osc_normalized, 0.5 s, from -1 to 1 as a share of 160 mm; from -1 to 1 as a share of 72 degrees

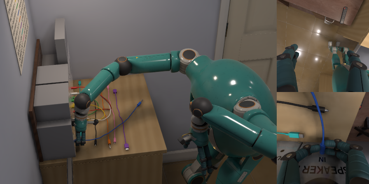R 680 -199 38, 17 -3 -99, 15 99 0, 8, tips 0 -14 129, 12 11 130, -12 11 130. L 365 311 262, 0 0 -100, 0 -100 0, 126, tips 0 75 145, 12 -74 147, -12 -74 147. Base. Camera 980 1171 1305, -33 -74 -58, -91 42 -1

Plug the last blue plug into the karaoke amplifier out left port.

[-0.294, -0.046, 0.177, 0.011, 0.001, -0.160, 0.62, 0.000, -0.036, 0.002, 0.000, 0.035, 0.003, 0.000, 0.038, 0.003, 0.000, 0.000, 0.000, 0.000, 0.000, 0.000, -1.00, 0.000, 0.000, 0.000, 0.000, 0.000, 0.000, 0.000, 0.000, 0.000, 0.003, 0.000, 0.000]
